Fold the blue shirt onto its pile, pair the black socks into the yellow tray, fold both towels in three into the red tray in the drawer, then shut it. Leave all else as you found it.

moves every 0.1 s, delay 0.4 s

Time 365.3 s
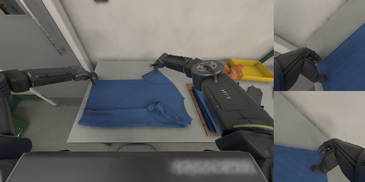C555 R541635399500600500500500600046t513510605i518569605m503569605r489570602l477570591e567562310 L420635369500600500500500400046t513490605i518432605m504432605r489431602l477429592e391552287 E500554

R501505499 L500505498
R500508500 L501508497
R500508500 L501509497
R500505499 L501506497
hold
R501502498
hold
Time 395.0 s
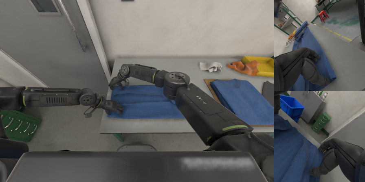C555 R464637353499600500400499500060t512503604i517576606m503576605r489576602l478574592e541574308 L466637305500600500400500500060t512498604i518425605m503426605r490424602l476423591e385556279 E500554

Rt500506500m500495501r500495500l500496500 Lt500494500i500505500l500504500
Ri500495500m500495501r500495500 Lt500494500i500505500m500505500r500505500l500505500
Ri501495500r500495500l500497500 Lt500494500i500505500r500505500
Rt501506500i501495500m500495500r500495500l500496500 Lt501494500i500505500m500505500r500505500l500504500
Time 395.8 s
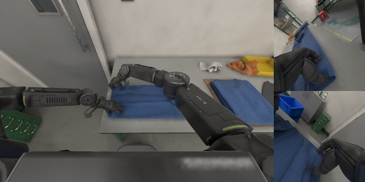C555 R464637353499600500400499500051t512507604i518568605m503573605r489564602l477566592e541573308 L466637305501600500400501500048t512490604i518430605m503431605r490434602l477435592e385556280 E500554

Ri500495500m500495500r500495500l500496500 Lt500495500i500501500r500506500l500505500
Rt500506500i500495500r500495500l500495500 Lm500505500r500506500l501505500
Ri500495500m500496500r500495500l500495500 Lt500496500r500506500l501506500
Rt500506500i500494500m500496501r500495500l500494500 Lt500495500r500506500l500506500
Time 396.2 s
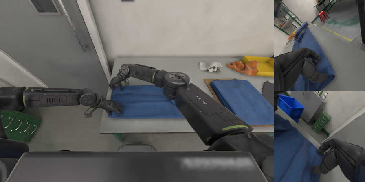C555 R464637353499600500400499500046t512509604i518565605m503570605r489558602l477561592e541574308 L466637305501600500400501500043t512487604i518431605m503433605r490441602l476440592e385556280 E500554

Rt501506500m500495501r500495500l500494500 Li500501500m500500501r500506500l500505500
Rt501506500i500494499r500495500l500494500 Lt500495500r500506500l500505500
Rt501506500i500493500m500495500r500495500l500494500 Lt501495500r500506499l500506500
Rt501506500i500493500m500494500r500495500l500494500 Lt501495500r500506499l500506500
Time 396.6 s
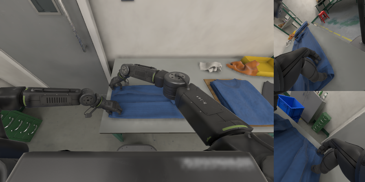C555 R464637353499600500400499500041t512511604i518564606m503567605r489552602l477556592e541573308 L466637305501600500400501500040t512485604i518430605m503434605r490448603l477447592e385556280 E500554

Rt500507500m501499500r500495500l501494500 L500503500t500494500r500506499l500506500
Rt500507500i500492500r500494500l501494500 Lt500494500r500505500l500505500
Rt500508500i500491499r500494500l501494499 Lt500494500r500505500
Rt500509500i500496499m500501500 Lt500493500
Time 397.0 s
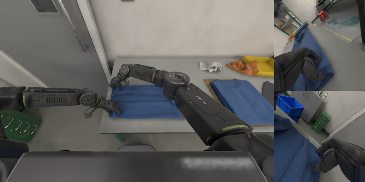C555 R464637353499600500400499500035t512514605i518558606m503565605r489546602l476548592e541573308 L466637305501600500400501500037t512482605i518430605m503434605r490454602l477454592e385556280 E500554

Rt501509499 Lt500492499
Rt501510499 Lt500495499m500501500r499492501l499495501
Rt501512497i500491498m500498500r500511500l499506501 Lt502482495i500509500m500506499r500477500l500481500
Rt502523492i499484495m500494498r500513499l500514500 Lt503472488i500516498m500509498l501478499
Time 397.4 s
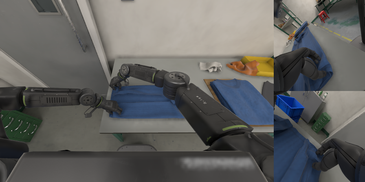C555 R464637353499600500400499500028t512519605i518556607m504563605r489540603l477541592e541573308 L466637305501600500400501500035t512479605i518430605m503433605r489461602l476459592e385556280 E500554

Rt504533485i499478492m500491497 Lt504468484i499520497m500511498
Rt504529485i499481492m500492498l500508500 Lt503478488i499518496m500510498r501496500l501493499
Rt504521488i499485494m500494499r500501500l500502500 Lt502489494i499515496m500508498r500501500l500501500
Rt504520489l500499500 Lt502491496
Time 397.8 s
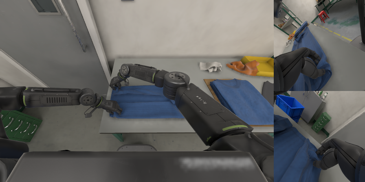C555 R464637353500600500400500500021t512525605i518555606m504563605r489543603l477542592e541573308 L466637305501600500400501500023t513470603i518432605m503435605r489449603l475450593e385556280 E500554

Rt504521489i499483494m500496500r500498501l500498500 Li500515496m500508498r500502500
Rt505522488i500483493l500498500 Lr500502500
Ri501482493m500496499r500498500l500498500 Lt502490494l500501500
Rt505523487i499481492m500495498r500498500l500498500 Lm501509498
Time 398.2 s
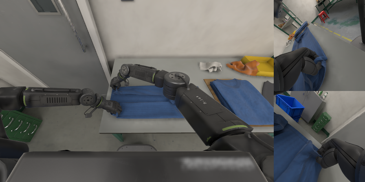C555 R464637353500600500400500500001t512537601i517548604m504555603r489551602l477553592e541574308 L466637304501600500400501500000t514452596i517439605m503440604r490441602l477439592e385556279 E500554

Ri495483492l500498500
Ri498481492r500498500
Rt506523487
hold
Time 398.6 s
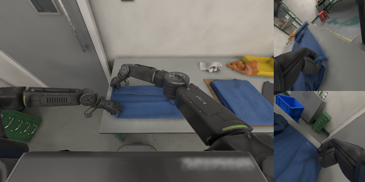C555 R464637353500600500400500500000t512538601i520547605m504555604r489549602l477550592e541574308 L466637304501600500400501500000t514452597i517439605m503440604r489442602l477441592e385556279 E500554

Rt506524487i498481491m500494499l500499500
Rr500499500
hold
Rt506525486i498480491r500498500l500499500
Rm501493498
hold
Ri498479490l501499500
Rt506526485m500493497
hold
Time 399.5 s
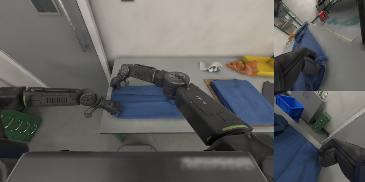C555 R464637353500600500400500500000t511538602i518547606m503554604r489546602l476548592e541573308 L466637305501600500400501500000t514452597i518439605m504440605r489442602l477441592e385556280 E500554

hold
R502496499 L500496499
R503489499 L501488499e499492500
R506478499r501499500 L504477499r500501500e499487500
R508468498 L507468499t502489494i500515496l500501500
R512463498l500499500 L510464498r500501500
R513462498 L512463499
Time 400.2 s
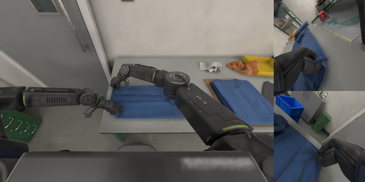C555 R464637353500600500400500500000t511538602i518547606m503554605r489546602l477546592e541573308 L466637305501600500400501500000t514452597i518439605m504441605r489442602l477441592e385556279 E500554

R514462499e518477506 L514463499m500509497r500502500
R516463500 L515464499i499516496
R518464500 L517464499t502488493
R520465499 L519465499
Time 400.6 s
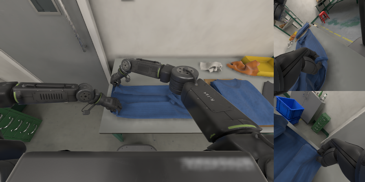C555 R467626352500600500400500500000t511538602i518547606m503554605r490545602l477546592e547568310 L469626304500600500400500500000t514452597i518439605m504441605r489442603l476442592e385551278 E500554

R522465500 L521466499m500509497l500501500
R524466500 L523467499e513481514
R525468500 L524469499m500510497
R525469499e521484499 L525469499i499517495
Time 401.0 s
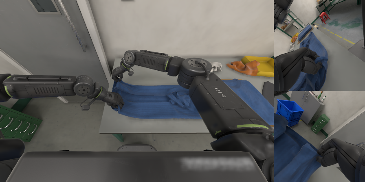C555 R471616352500600500400500500000t511538602i518547606m503554605r490545602l477545592e554560312 L473616304500600500400500500000t514452597i518440605m504441605r489443603l476442592e386547279 E500554

R526471499500500501500e522485498 L526471498500500501500
R527472499500500502500e525487496 L527472498500500502500t502487492r500502499
R529473499500500503500e526491496 L529473498500500502500
R531474499 L531474499500500502500
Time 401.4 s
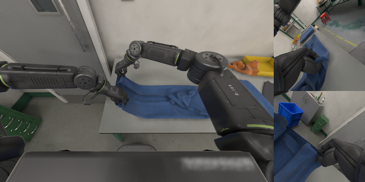C555 R480603353500600500400500500000t511538602i518547606m503554605r490545602l477545592e562555312 L481603304500600500400500500000t514452598i518439605m504441605r489443603l476443592e389540283 E500554

R533475499499500502500 L533476499500500502500
R533477499499500502500 L533477499500500502500
R529480499 L529481499
R522485498500499502500 L523485499500500501500
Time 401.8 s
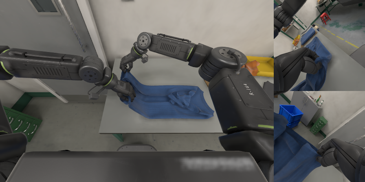C555 R488594353498600500400498500000t511538602i518547606m503554605r490545602l477545592e571550310 L490594304498600500400498500000t514452598i517439605m504441605r489444602l476443592e396534289 E500554

R513491499e508496497 L514491499
R506496499
hold
hold
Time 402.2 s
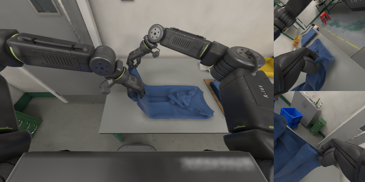C555 R499587353495600500400495500000t511538602i518547606m503554605r490545602l477545592e579548308 L500587304495600500400495500000t514452598i517439605m503442605r489444602l476443592e406528295 E500554

hold
hold
hold
hold
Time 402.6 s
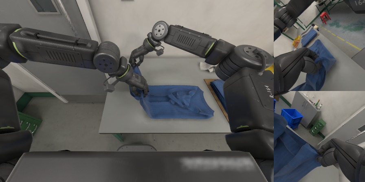C555 R501585353494600500400494500000t511538602i518547606m503554605r490545602l477545592e582547307 L502585304495600500400495500000t514452598i517439605m503442605r489444602l476443592e409526297 E500554

R499500498 L499500498
hold
hold
L500500499
R500499499
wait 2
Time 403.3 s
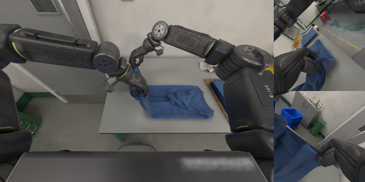C555 R501585353494600500400494500000t511538602i518547606m503554605r490545602l477545592e582547307 L502585304495600500400495500000t514452598i517439605m503442605r489444602l476443592e409526297 E500554

hold
B500495500
B500486500
B500473500
B500462500
B500452500
B500444500
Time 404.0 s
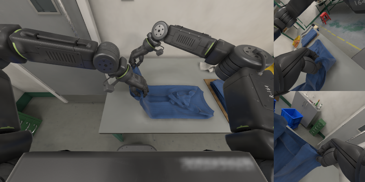C555 R501585353495600500400495500000t511538602i518547606m503554605r490545602l477545592e583547307 L502585304495600500400495500000t514452598i517439605m503442605r489444602l476443592e410526297 E500554

B500439500
B500437500
B500437499
B500439499
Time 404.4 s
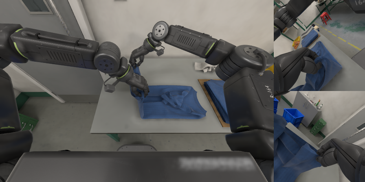C555 R502585353495600500400495500000t511538602i518547606m503554605r490545602l477545592e587547306 L503585304495600500400495500000t514452598i517439605m503442605r489444602l476443592e413526297 E500554

B500443500
B500450500
B500459500
B500470500
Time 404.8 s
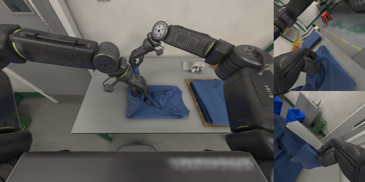C555 R501585353494600500400494500000t511538602i518547606m503554605r490545602l477545592e586547307 L502585304495600500400495500000t514452598i517439605m503441605r489444602l476443592e412526297 E500554

B500481500
hold
hold
B500500500
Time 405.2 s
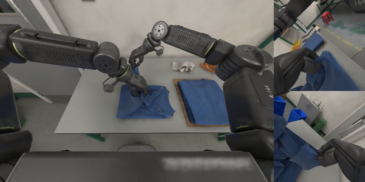C555 R500585353494600500400494500000t511538602i518547606m503554605r490545602l477545592e583547307 L502585304495600500400495500000t514452598i517439605m503441605r489444602l476443592e409526297 E500554

hold
R504500499 L504500499
R509503499500500501500 L508503498500500501500
R513507500500500502500 L511507498
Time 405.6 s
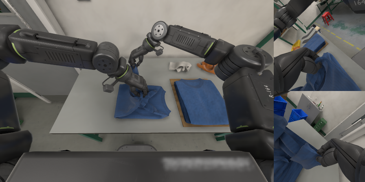C555 R500585353494600500400494500000t511538602i518547606m503554605r490545602l477545592e581547307 L501585304495600500400495500000t514452598i517439605m503441605r489444602l476443592e408526297 E500554

R520513501500500503500 L517513498500500502500
R527518502500500504500 L522518498500500503500
R531521502500500504500 L526522497501500504500
R532524501500500505500 L526523497501500504500
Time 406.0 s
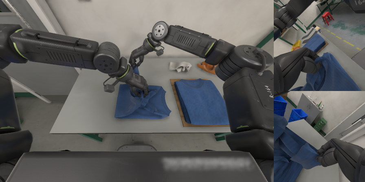C555 R501585353494600500400494500000t511538602i518547606m503554605r490545602l477545592e582547306 L502586304495600500400495500000t514452598i517439605m503441605r489444602l476443592e409526297 E500554

R531525501500500505500 L525524497e535503514
R529525500500500505500 L523525497500499503500
R527526500500500504500e515515489 L521526497500499503500
R525527500500500504500 L520527497500500503500
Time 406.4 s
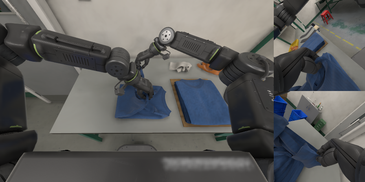C555 R509591353490599500401490500000t511538602i518547606m503554605r490545602l477545592e589552304 L509591304491600500400491500000t514452598i517439605m503442605r489444602l476443592e418526302 E500554

R523528499500500505500 L519528498500500503500
R523530499500500506500 L518529498501500503500
R522530499500500506500 L517530498501500503500
R521531499500500506500 L516531498501500503500
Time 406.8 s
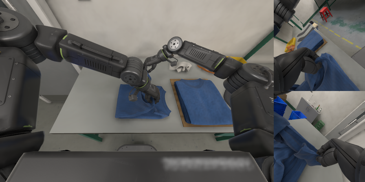C555 R518598354485599500401485500000t511538602i518547606m503554605r490545602l477545592e595558299 L516598303488599500401488500000t514452598i517440605m503442605r489444602l476443592e430527307 E500554

R519533499500500506500 L515533498e526519506
R517533499500500505500 L514532498500500502500l501501500
R514529499500500504500 L511528498500500502500e518524504
R510522499500501503500 L507522498e508527504
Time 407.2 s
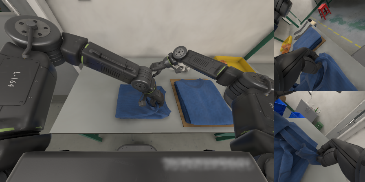C555 R527609354478597500403478500000t511538602i518547606m503554605r490545602l477545592e599565295 L523609303483599500401483500000t514452598i517440605m503442605r489444602l476443592e440532310 E500554

R505513499501501502500 L503513499e504521502
Re499502500 Le500511501
hold
hold
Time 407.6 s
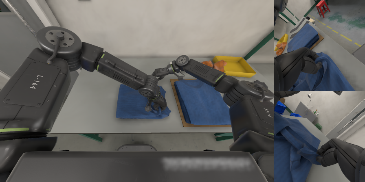C555 R533620354471596499404471499000t511539602i518547606m503554605r490545602l477545592e600572292 L528620303480598500402480500000t514452598i517440605m503442605r489444602l477444592e448538312 E500554

hold
hold
hold
hold
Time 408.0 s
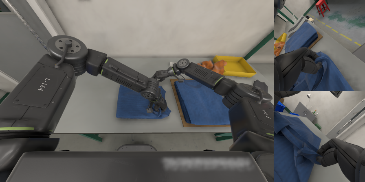C555 R534624354469595500405469500000t511539602i518548606m503554605r490545602l477545592e600573291 L529623303480598500402480500000t514452598i517440605m503442605r489444602l477444592e449543312 E500554

L498499499
R498498499
hold
hold
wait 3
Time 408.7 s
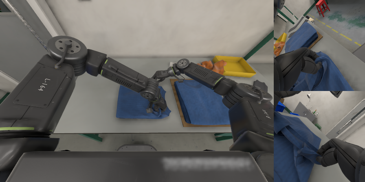C555 R534624354470595500405470500000t511539602i518548606m503554605r490545602l477545592e600573291 L529624303480598500402480500000t514452598i517440605m503442605r489444602l477444592e448543312 E500554

R501505499500499497500 L501505499500500498500
R502510499500499495500 L502510499500500496500
R503514499500500492500 L503514499500500495500
R503514499500500492500i498478490 L503514499500500495500
R502509499500500494500 L502510498500500496500
R501504499
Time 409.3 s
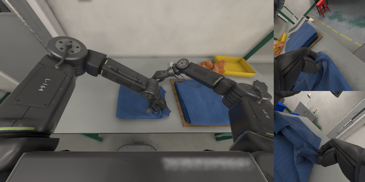C555 R534624354471596500404471500000t511539602i518548606m503554605r490545602l477545592e600573292 L529624303481598500402481500000t514452598i517440605m503442605r489444602l477444592e448544312 E500554

Rm500492497r500499500
hold
hold
Ri498477490 Lr500501500
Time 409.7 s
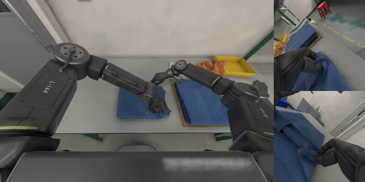C555 R535629354478598500402478499000t510538602i518547606m503554605r490545602l477545592e599573293 L531629303486599499401486500000t514452598i517440605m503441605r489444602l477444592e448548312 E500554

Rt505519490i499484493m501496498r499504501l499504501 Lt501494497i500513497m500506498r500498500l499497501
Rt503495501i500504500m501508501r499517502l498514503 Lt499517506i500500499m500495500r500489501l499489501
Rt502471503i500524500m500515501r499526500l499525501 Lt499537507i500488500m500486500r500487501l499482500
Rt503464502i500529499m500520501r500527499l500524499 Lt499544506i500484500m500485500r500484500l500483498
Rt501468501i500525498m500516500r501517498l501517497 Lt499534501m500487499
Rt500485499i500511498r501509499l501510497 Lt499517500m500494500r500493499
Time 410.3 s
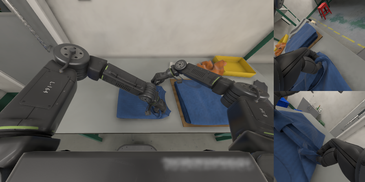C555 R536629354479598500402479499000t510538602i518547607m503554605r490544603l477546592e599573293 L531629303486599499401486500000t514452598i517440605m503441605r489444602l477443592e447549312 E500554

Lt500505500
Rm500501500 Ll500497499
Ri500499500 Lt500499500
hold
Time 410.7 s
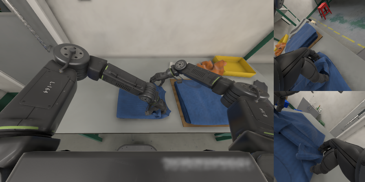C555 R536629354479598500402479499057t513505605i518575606m503574606r489574603l476574592e599573293 L531629303486599499401486500057t513495605i518425605m503426605r489426603l477426592e447549312 E500554

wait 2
R500499498500500499500
R500499498500500496500 L501500499501500497500
R502499499500500492500 L503500500501500493500
R504499499500500487500 L506499500500500488500
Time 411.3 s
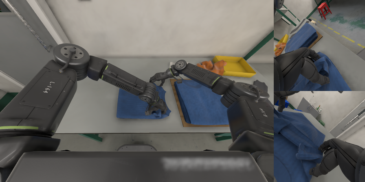C555 R536629354479598500402479499061t512502604i518576605m504576605r490576602l477576591e599573293 L531629303486599499401486500060t513497605i518424605m503424606r489424602l477424591e447549312 E500554

R506499499500500483500 L509499500500500484500
R509499498500500482500 L513500500500500483500
R513499498500500484500e499484505 L517500500500500485500
R520500497501500489500e504487501 L523500500500500489500
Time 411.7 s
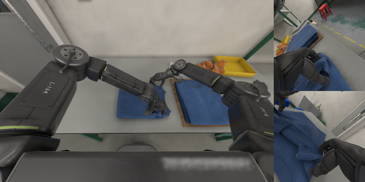C555 R536629354483598500402483499061t512502604i518575605m504576605r490576602l477576591e599572293 L531629303489599500401489500060t513497605i518424605m503424606r489424602l477424591e447550312 E500554

R526501498501500493500 L529501500500500492500
R530501498500500496500 L532501500500500494500
R529502497500500497500 L531502500501499495500
R523501497500501497500 L525500500
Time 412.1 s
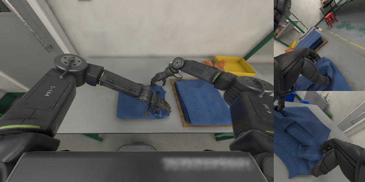C555 R541629354503600500400503499061t512502604i518575605m504576605r490576602l477576591e599567295 L537629303508600500400508500060t513497605i518424605m503424606r489424602l477424591e442557312 E500554

R516500498500502498500 L517499499500498497500
R508495499500504500500 L509495499500496499500
R504489499500506502500 L503490499500494501500
R501481499500507504500 L500482499500493503500e503492501
